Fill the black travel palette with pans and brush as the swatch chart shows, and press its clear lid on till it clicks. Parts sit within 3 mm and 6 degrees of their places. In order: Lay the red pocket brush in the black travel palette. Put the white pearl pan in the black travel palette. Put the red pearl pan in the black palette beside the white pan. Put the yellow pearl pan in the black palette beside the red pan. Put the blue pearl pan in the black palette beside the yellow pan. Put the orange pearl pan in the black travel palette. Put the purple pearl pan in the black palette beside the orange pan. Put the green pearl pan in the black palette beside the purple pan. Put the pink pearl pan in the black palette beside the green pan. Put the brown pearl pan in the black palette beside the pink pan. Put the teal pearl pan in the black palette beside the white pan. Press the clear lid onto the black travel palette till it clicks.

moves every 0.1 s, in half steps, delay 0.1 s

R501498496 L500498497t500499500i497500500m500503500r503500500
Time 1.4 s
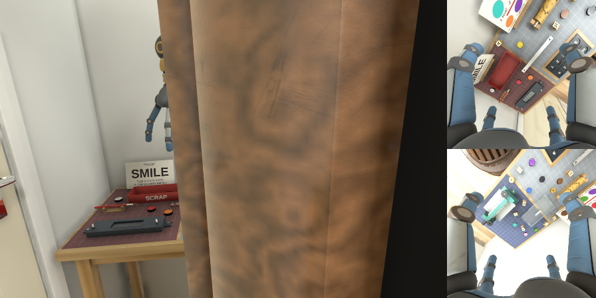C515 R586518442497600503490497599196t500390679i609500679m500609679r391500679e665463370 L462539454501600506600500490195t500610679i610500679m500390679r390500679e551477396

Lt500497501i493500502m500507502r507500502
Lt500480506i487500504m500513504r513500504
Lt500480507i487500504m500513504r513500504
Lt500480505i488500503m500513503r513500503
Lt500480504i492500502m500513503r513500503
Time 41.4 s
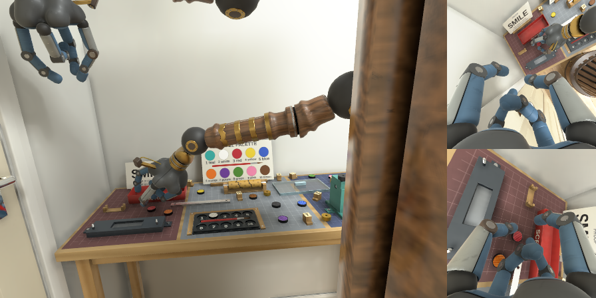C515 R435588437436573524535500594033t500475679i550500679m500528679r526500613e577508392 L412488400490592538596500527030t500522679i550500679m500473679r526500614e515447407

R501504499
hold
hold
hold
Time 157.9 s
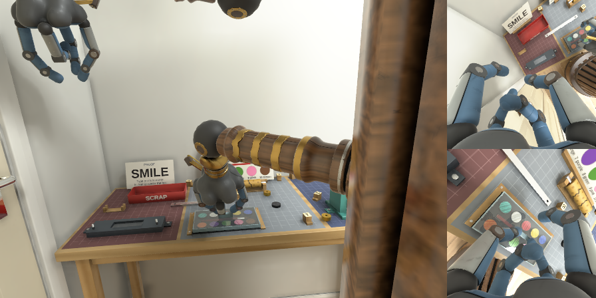C515 R497588414502587549600496503025t500488679i560500679m500532681r526500613e576522313 L413487400490592537596500527030t500522679i550500679m500473679r526500614e515447407

R504510498
R504514498
R504518498
R504524498
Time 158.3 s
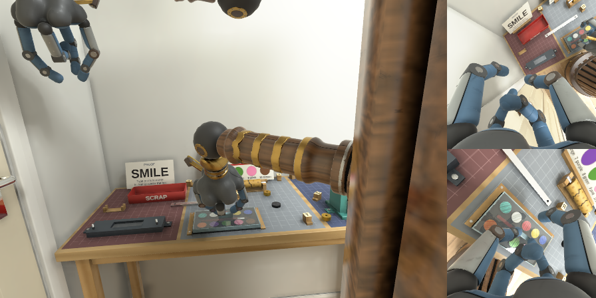C515 R497588414502587550600496503025t500489678i560500679m501533680r526500613e576522313 L413487399490592537596500527030t500522679i550500679m500473679r526500614e515447407

R504530498e505504513
R504530501
R506532500
hold
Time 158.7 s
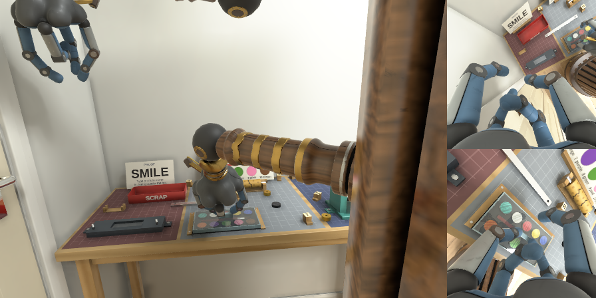C515 R496589414502586551600496503025t500489678i560500679m501534680r526500613e576522313 L413487399490592537596500527030t500522679i550500679m500473679r526500614e516447407

R507530501
R507522501
R507514501
R507508501
R506500500
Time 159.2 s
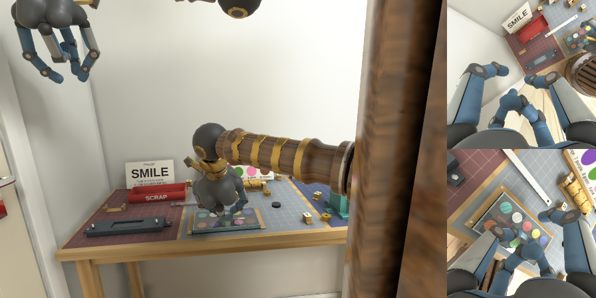C515 R496588414502586550600496503025t500489678i560500679m501534680r526500613e576522313 L413488400490592537596500527030t500522679i550500679m500473679r526500614e516447407

R506496500
R506494500
R506492500t500507496
Rm500488495
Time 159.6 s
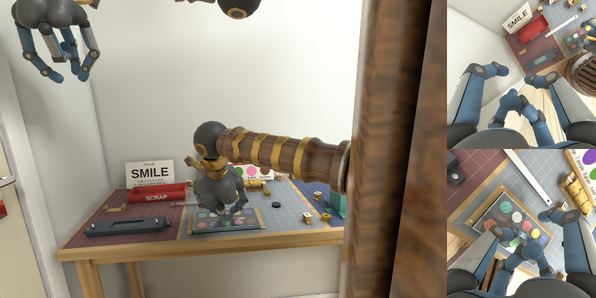C515 R497588414502587549600496503025t500488678i560500679m500533681r526500613e576522313 L413488400490592537596500527030t500522679i550500679m500473679r526500614e515447407

R503494500
hold
hold
R503496497
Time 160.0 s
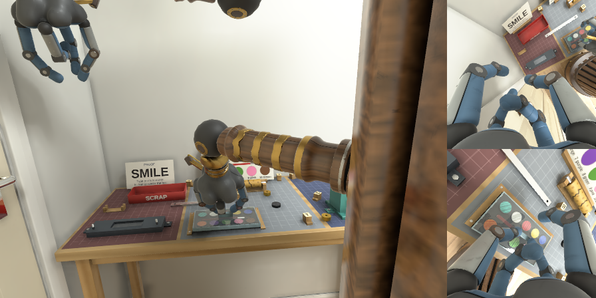C515 R497587414502587549600496503025t500488678i560500679m500532681r526500613e576522313 L413487400490592537596500527030t500522679i550500679m500473679r526500614e515447407

hold
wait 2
R503500500
R503502500
R503502500
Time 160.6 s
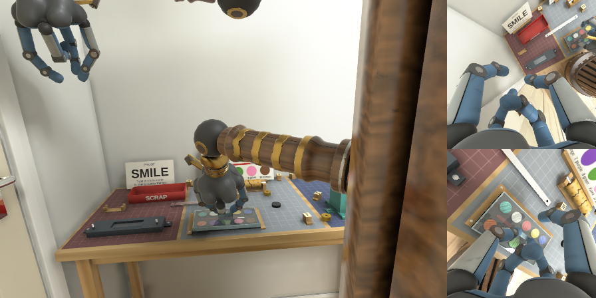C515 R497587414502587549600496503025t500488678i560500679m500532681r526500613e576522313 L413487400490592537596500527030t500522679i550500679m500473679r526500614e515447407

R503504500
hold
R503502500
hold
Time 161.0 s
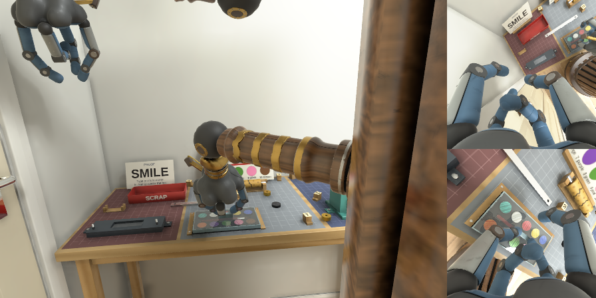C515 R497588414502587549600496503025t500488678i560500679m500532680r526500613e576522313 L413487400490592537596500527030t500522679i550500679m500473679r526500614e515447407

hold
Rt500493500m500505499
hold
Rt500493500
Rt500493499m500507501
Rt500492499
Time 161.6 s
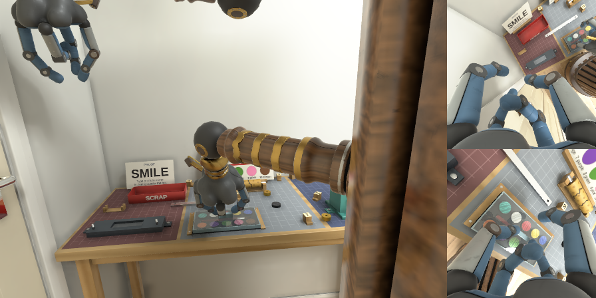C515 R497588414502587549600496503035t500482678i560500679m500536679r526500613e576522313 L413488400490592537596500527030t500522679i550500679m500473679r526500614e515447407

Rt500491500m500504500
Rt500490502
hold
Rm500501499
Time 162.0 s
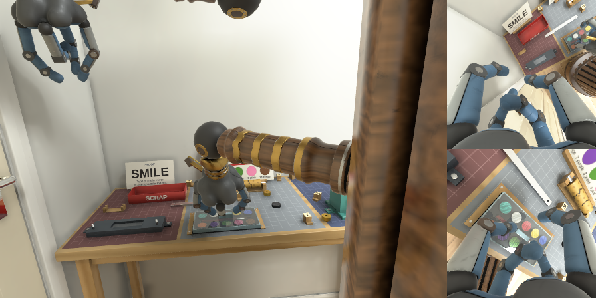C515 R497588414502587549600496503050t500471678i560500679m500541680r526500613e576522313 L413487400490592537596500527030t500522679i550500679m500473679r526500614e515447407

hold
hold
R501492499
R503484497
R503472494e500500500
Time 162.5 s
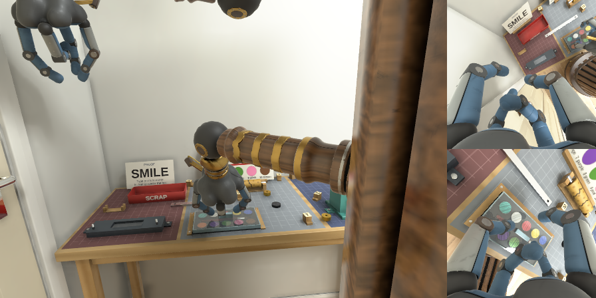C515 R497588414502587549600496503055t500468679i560500679m500542679r526500613e576522313 L413487400490592537596500527030t500522679i550500679m500473679r526500614e515447407

R504462487e501500496
R502444469e518504501
R503428450e530508506
R504422440e530510509
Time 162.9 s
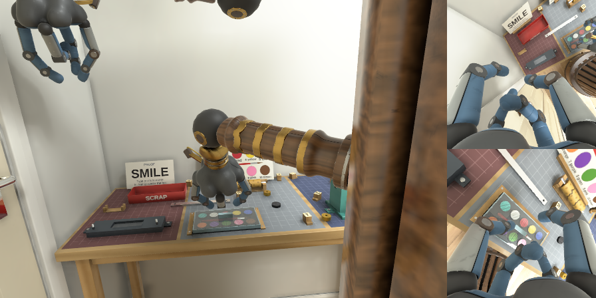C515 R497580411502587549600496503055t500468679i560500679m500542679r526500613e579523312 L413488400490592537596500527030t500522679i550500679m500473679r526500614e515447407

R504426440e526510513
R504442452e512504508
R503462467e500498497
R502478480e493496493
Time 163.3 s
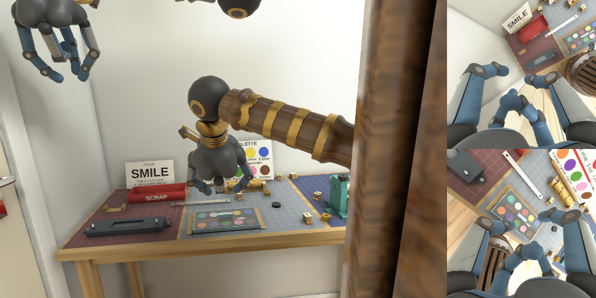C515 R497564399501587550600497504055t500468679i560500679m500542679r526500613e586525315 L413487400490592537596500527030t500522679i550500679m500473679r526500614e515447407

R503486489e491498495
R504494493
hold
hold
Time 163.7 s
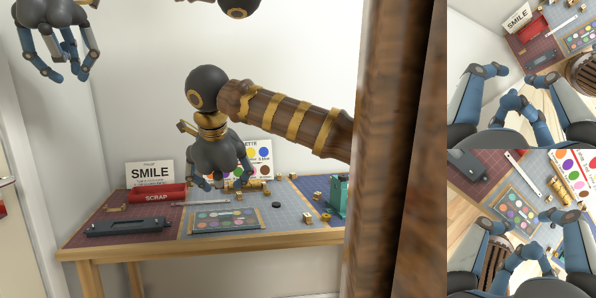C515 R497561396502587549600496503055t500468679i560500679m500542679r526500613e585524314 L413488400490592537596500527030t500522679i550500679m500473679r526500614e515447407

hold
R501498499
hold
hold
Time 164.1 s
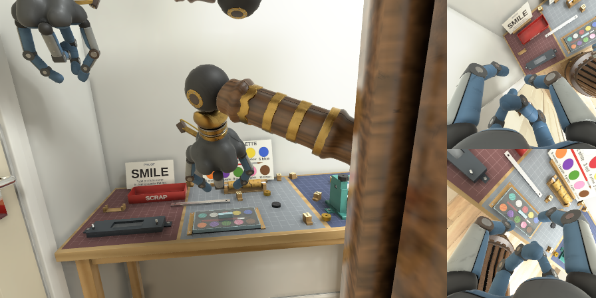C515 R497561396502587549600496503055t500468679i560500679m500542679r526500613e585524313 L413487400490592537596500527030t500522679i550500679m500473679r526500614e515447407

hold
hold
hold
hold
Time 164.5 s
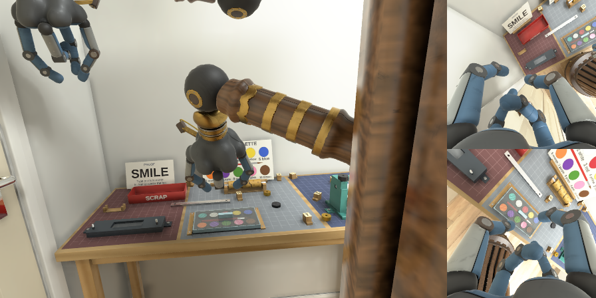C515 R497561396502587549600496503055t500468679i560500679m500542679r526500613e585524313 L413487400490592537596500527030t500522679i550500679m500473679r526500614e515447407

hold
hold
hold
hold
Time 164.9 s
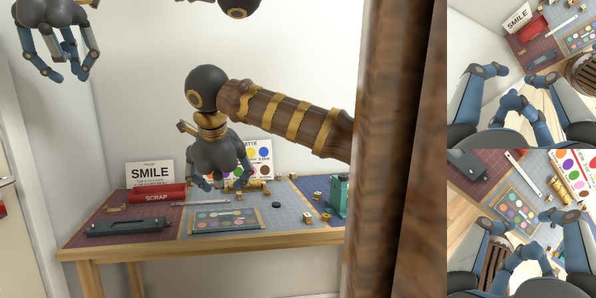C515 R497561396502587549600496503055t500468679i560500679m500542679r526500613e585524313 L413487400490592537596500527030t500522679i550500679m500473679r526500614e515447407

done
